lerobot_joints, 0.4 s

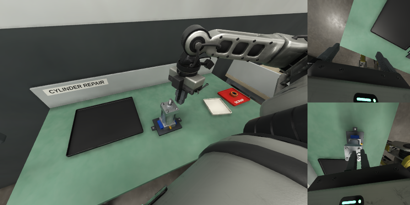R joints 112 81 -101 134 -81 95 -39, 303 -295 194, 0 0 -100, -100 -4 0, 12. L joints -31 133 36 111 123 -75 42, 395 257 253, 0 0 -100, 0 -100 0, 110. Torso joints 450. Base. Head -33 45. Camera 108 -44 476, 59 -39 -71, -54 -84 0
{"right_j1.pos": 111.7, "right_j2.pos": 80.6, "right_j3.pos": -101.5, "right_j4.pos": 133.7, "right_j5.pos": -80.6, "right_j6.pos": 94.6, "right_j7.pos": -39.4, "right_grip.pos": 11, "left_j1.pos": -31.5, "left_j2.pos": 133.0, "left_j3.pos": 36.3, "left_j4.pos": 111.5, "left_j5.pos": 122.8, "left_j6.pos": -74.9, "left_j7.pos": 41.9, "left_grip.pos": 100, "t1.pos": 450.3, "forward.pos": 0.0, "left.pos": 0.0, "turn_left.pos": 0.0, "pan.pos": -33.0, "tilt.pos": 44.9}

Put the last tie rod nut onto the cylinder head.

{"right_j1.pos": 108.2, "right_j2.pos": 81.1, "right_j3.pos": -103.4, "right_j4.pos": 134.4, "right_j5.pos": -84.8, "right_j6.pos": 91.3, "right_j7.pos": -39.6, "right_grip.pos": 0, "left_j1.pos": -31.5, "left_j2.pos": 133.0, "left_j3.pos": 36.3, "left_j4.pos": 111.5, "left_j5.pos": 122.8, "left_j6.pos": -74.9, "left_j7.pos": 41.9, "left_grip.pos": 100, "t1.pos": 450.3, "forward.pos": 0.0, "left.pos": 0.0, "turn_left.pos": 0.0, "pan.pos": -32.9, "tilt.pos": 44.9}
